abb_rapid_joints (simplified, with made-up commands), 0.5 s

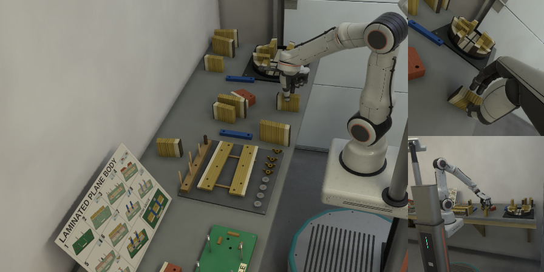R joints 26 -6 135 -65 51 86, 411 -301 947, 0 0 -100, 2 -100 0, 35, tips 21 39 176, 34 95 178, 9 95 178, -14 57 94, -31 55 85. Torso joints 497. Base. Camera 147 1249 2164, 30 -67 -68, -94 -32 -9
MoveAbsJ [26.1,-5.8,135.0,-64.6,50.8,85.6], v10, fine, tool0;
g_MoveTo 35.0;
Set_thumb [20.6,38.5,176.1];
Set_index [34.1,94.7,177.9];
Set_middle [8.8,94.8,177.6];
Set_ring [-13.8,56.7,94.2];
Set_little [-30.6,55.2,84.5];
Set_torso [496.5];
Set_base [0.0,0.0,0.0];

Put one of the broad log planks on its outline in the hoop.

MoveAbsJ [26.0,-5.9,135.2,-64.8,50.8,85.9], v10, fine, tool0;
g_MoveTo 14.9;
Set_thumb [20.8,49.6,176.1];
Set_index [34.1,82.3,177.9];
Set_middle [8.8,83.4,177.6];
Set_ring [-13.9,56.7,94.2];
Set_little [-30.3,55.2,84.6];
